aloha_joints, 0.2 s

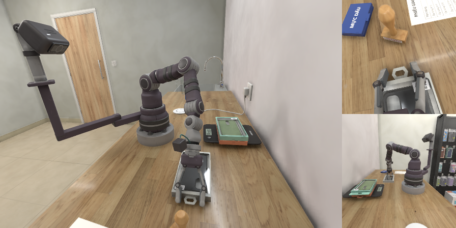R joints -21 68 -34 94 3 1 -119, 356 -114 929, 42 -48 -77, -76 -66 0, 45. Camera 573 -304 1260, -77 53 -35, 59 81 -7
[-0.361, 1.182, -0.585, 1.643, 0.054, 0.016, -2.078, 0.49]

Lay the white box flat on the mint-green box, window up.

[-0.361, 1.182, -0.585, 1.643, 0.054, 0.017, -2.079, 0.22]
